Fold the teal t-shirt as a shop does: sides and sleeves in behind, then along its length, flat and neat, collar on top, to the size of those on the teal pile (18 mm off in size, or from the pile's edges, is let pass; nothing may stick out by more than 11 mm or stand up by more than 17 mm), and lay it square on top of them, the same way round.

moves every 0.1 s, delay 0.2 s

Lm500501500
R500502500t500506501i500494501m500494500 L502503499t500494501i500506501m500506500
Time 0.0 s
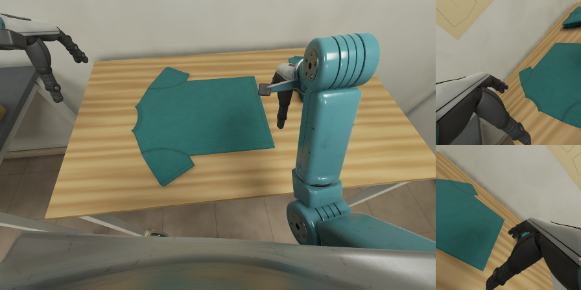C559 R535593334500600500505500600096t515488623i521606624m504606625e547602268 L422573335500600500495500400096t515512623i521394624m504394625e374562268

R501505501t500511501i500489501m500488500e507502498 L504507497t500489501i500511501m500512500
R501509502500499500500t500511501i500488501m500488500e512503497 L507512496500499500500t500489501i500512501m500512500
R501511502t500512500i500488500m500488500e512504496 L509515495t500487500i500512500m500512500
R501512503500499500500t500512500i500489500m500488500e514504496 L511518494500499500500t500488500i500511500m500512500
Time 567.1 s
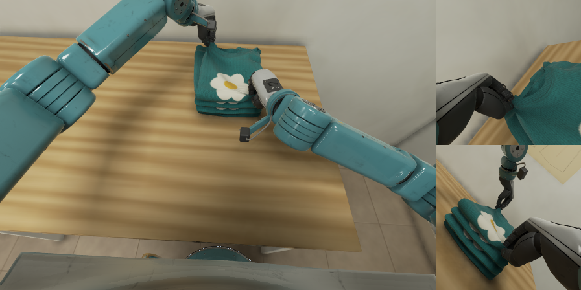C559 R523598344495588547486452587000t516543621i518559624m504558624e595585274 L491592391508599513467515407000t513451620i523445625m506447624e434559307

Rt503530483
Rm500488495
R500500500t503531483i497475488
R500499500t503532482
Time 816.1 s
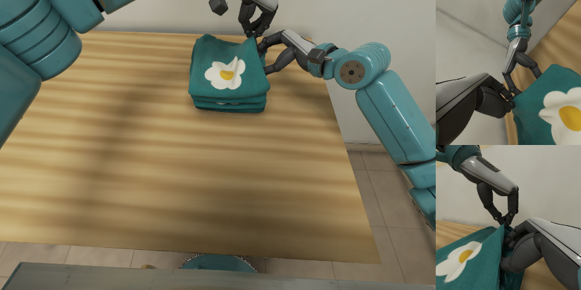C559 R524583359425565516498475597035t515522625i521571625m504572625e597586271 L518570368490595530403497477000t517452621i521443626m504455620e442534309

R514496501499497497500t500497500i500503500m500503500
R513498502498495495500t500491500i500508500m500508500
R513499503498494494500t500497500i500502500m500503500
R512498504498493493500t500494500i500505500m500506500
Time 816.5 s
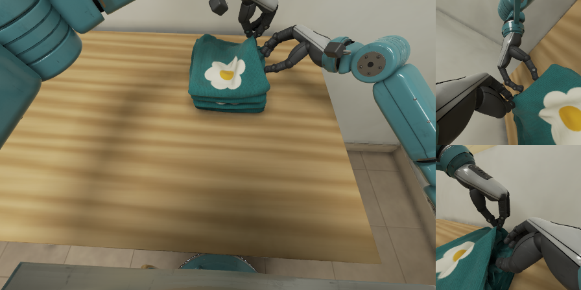C559 R530581359426566514496475597035t515522624i521572625m504572625e601583270 L518570368490595530403497477000t517452621i521443626m504455620e442534309

R510498504497492493500t500498500i500502500m500502500
R510499504497493493500t500493500i500508500m500507500
R510499505498493493500t500498500i500502500m500501500
R509499506498493493500t500494500i500506500m500506500
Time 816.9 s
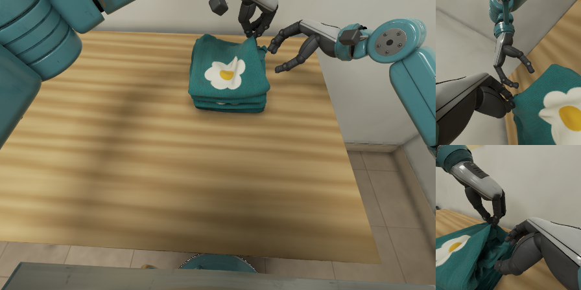C559 R536580360433574504483480596049t515515624i521578626m504579625e603577274 L518570368490595530403497477000t517452621i521443626m504455620e442534309

R507499506498494494500t500498500i500501500m500502500
R505499506498495494500t500493500i500507500m500507500
R505499505498495495500t500489500i500511500m500511500
R504500505498495495500t500484500i500515500m500516500
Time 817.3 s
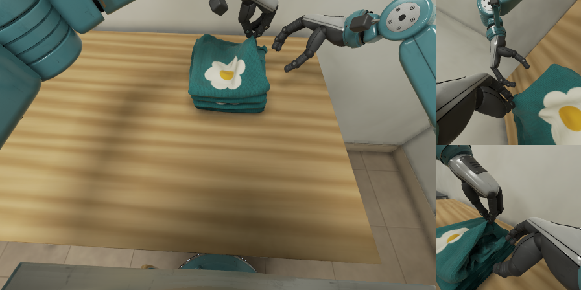C559 R540580362440580495472485595059t515510624i521584626m504584625e602571279 L518570368490595530403497477000t517452621i521443626m504455620e442534309

R504500505499496496500t500482498i500514499m500518500
R502499504499497497500i500509499
R502499503499497497500i500507499
hold
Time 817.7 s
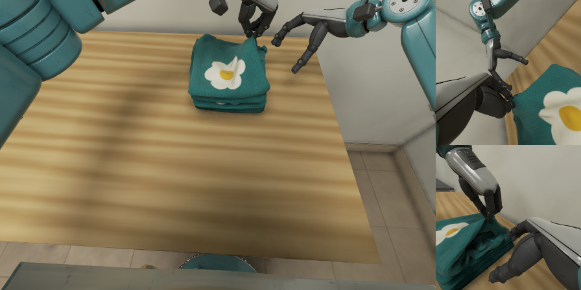C559 R542580364447584489464490593089t515495624i521599626m504599625e599567283 L518570368490595530403497477000t517452621i521443626m504455620e442534309

hold
hold
hold
hold
hold
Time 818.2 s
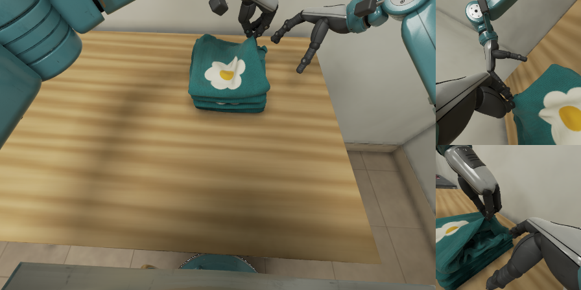C559 R543580365449585487461492592096t515488623i521606624m504606625e598566285 L518570368490595530403497477000t517452621i521443626m504455620e442534309

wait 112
R501501501501499500500
R502501502503497500500
R503500502504496499500
R504500502504495499500
R504500502505494499500
R504501502506494499500
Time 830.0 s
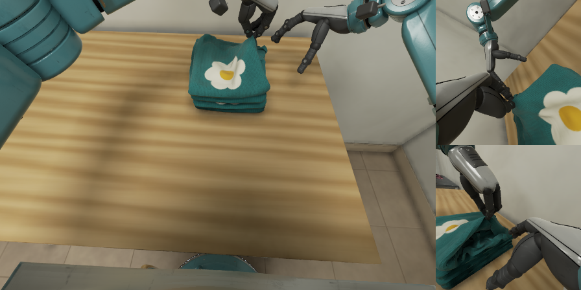C559 R543580365450586488459489591096t515488623i521606624m504606625e598566285 L518570368490595530403497477000t517452621i521443626m504455620e442534309

R504501502506493499500
R504502502507492498500
R504502502508492498500
R504502502508492499500
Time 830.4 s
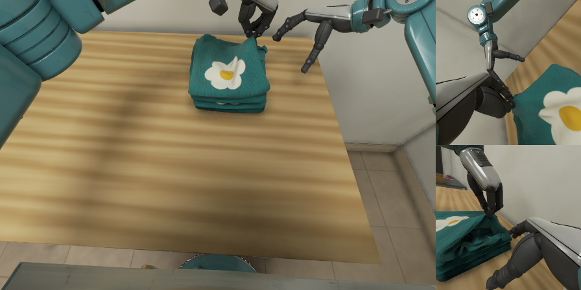C559 R545581366452587490450482585096t515488623i521606624m504606625e598566285 L518570368490595530403497477000t517452621i521443626m504455620e442534309

R504502502508491499500
R503503501508491498500
R502503501509491498500
R502503500509490498500
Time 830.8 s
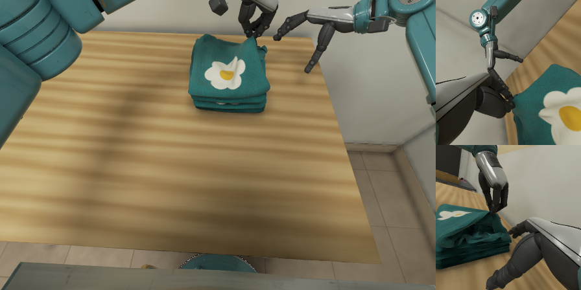C559 R547582367455589495439474575096t515488623i521606624m504606625e597566286 L518570368490595530403497477000t517452621i521443626m504455620e442534309

R502504500509489498500
R501504501510490498500
R501504500510490498500
R501504499509490498500
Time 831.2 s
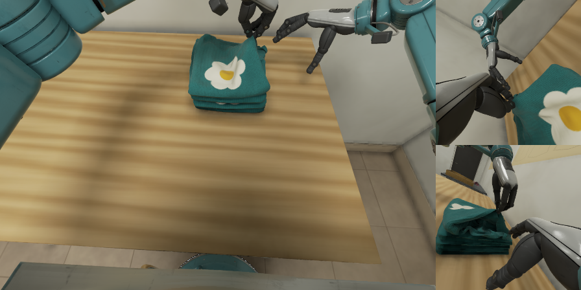C559 R548583367458591501428466561096t515488623i521606624m504606625e595566287 L518570368490595530403497477000t517452621i521443626m504455620e442534309

R500504500509490498500
R500504500508491498500
R500504499508491498500
R499504499508491498500
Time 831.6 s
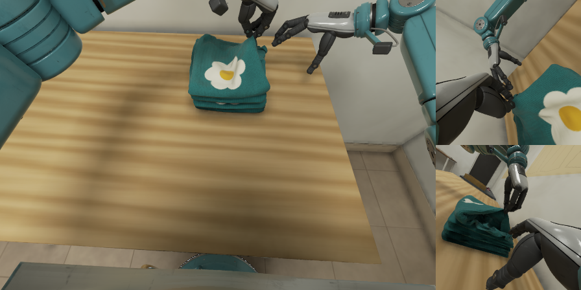C559 R549585368460591508419461544096t515488623i521606624m504606625e594566288 L518570368490595530403497477000t517452621i521443626m504455620e442534309

R494504497505494499500
R489504496
R486505495
R486505494
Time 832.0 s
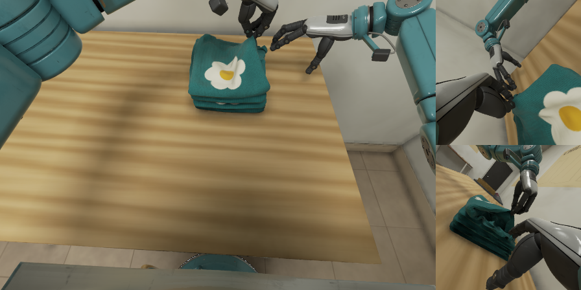C559 R548586368461591513414459530096t515488623i521606624m504606625e592567288 L518570368490595530403497477000t517452621i521443626m504455620e442534309

R490507496500500500500
R494509498
R497510499
R499509500
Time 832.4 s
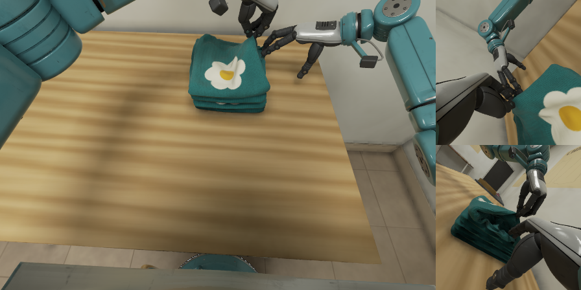C559 R542589365461591513414459530096t515488623i521606624m504606625e592570287 L518570368490595530403497477000t517452621i521443626m504455620e442534309

R500505501
R500502500
hold
hold
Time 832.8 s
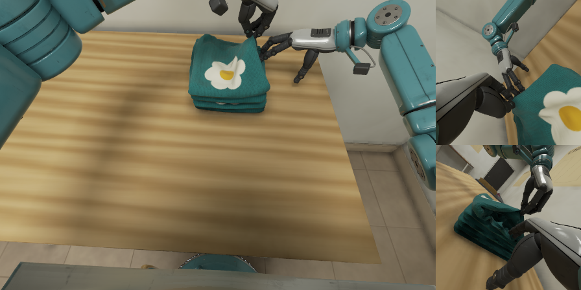C559 R541592365461591513414459529096t515488623i521606624m504606625e591572286 L518570368490595530403497477000t517452621i521443626m504455620e442534309

hold
hold
R500502500
R500504500
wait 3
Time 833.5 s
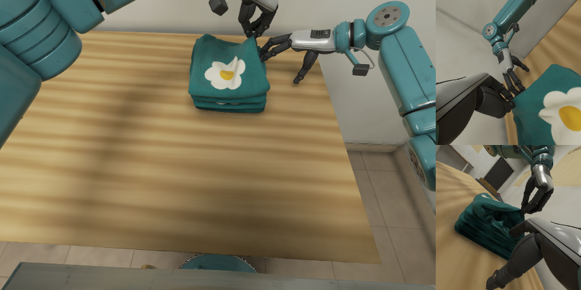C559 R541593365461591513414459530096t515488623i521606624m504606625e591572286 L518570368490595530403497477000t517452621i521443626m504455620e442534309

R500501500
hold
R500501500
R500501501
R500502503
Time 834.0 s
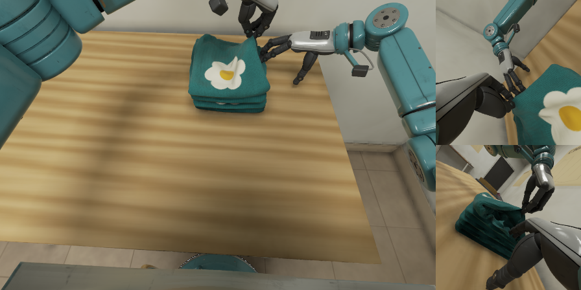C559 R541594365461591513414459530096t515488623i521606624m504606625e591572286 L518570368490595530403497477000t517452621i521443626m504455620e442534309

R500501503
R500501503
R500501504
R500501504
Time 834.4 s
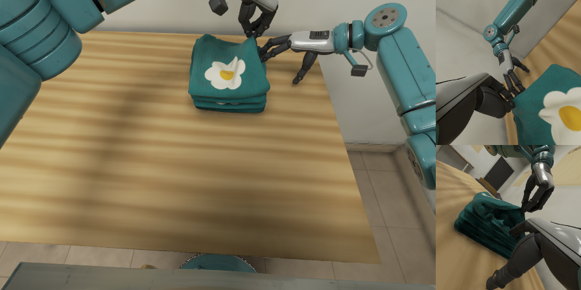C559 R541594366461591513414459529096t515488623i521606624m504607625e590572287 L518570368490595530403497477000t517452621i521443626m504455620e442534309

R500502504m499499501
R500502504
R500502504
R500502504
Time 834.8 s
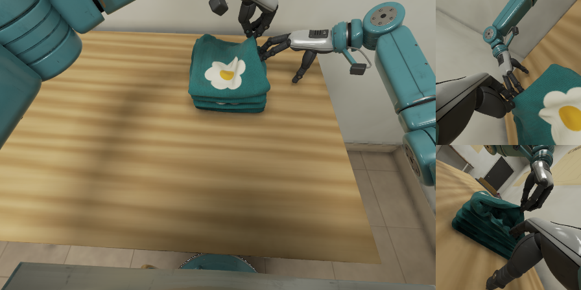C559 R541594368461591513414459529096t515488623i521606624m504607625e589571288 L518570368490595530403497477000t517452621i521443626m504455620e442534309

R500502504
R501502504
R501501504m499497500
R500502504
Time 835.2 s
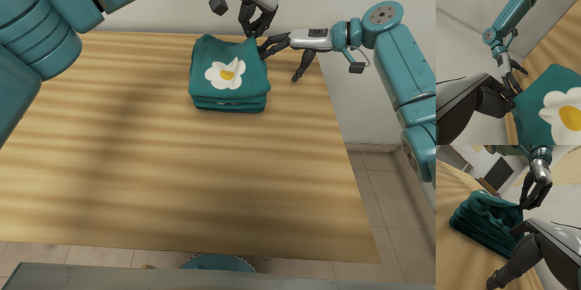C559 R541594369461591513414458529096t515488623i521606624m504608625e588570289 L518570368490595530403497477000t517452621i521443626m504455620e442534309

R500502503m499497501
R501502503m499497501
R501502504
R500502504
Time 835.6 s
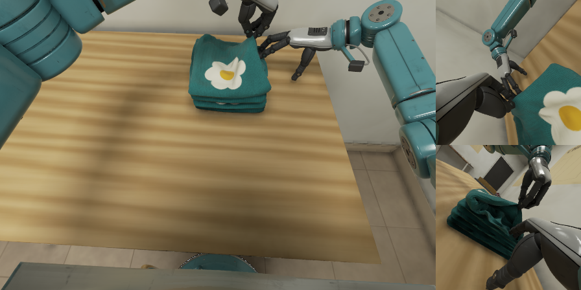C559 R542594370461591513414458529096t515488623i521606624m504607625e587569290 L518570368490595530403497477000t517452621i521443626m504455620e442534309

R500502504i501500500
R500502504
hold
hold
